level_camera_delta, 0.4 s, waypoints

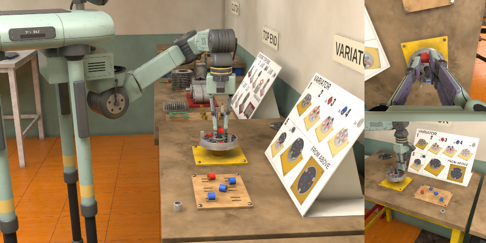R 110 426 1358, 0 100 -1, -99 0 10, 16. Base. Camera 555, 0 30 96, 100 1 0

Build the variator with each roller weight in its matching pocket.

R502507521500482500496 B500500500
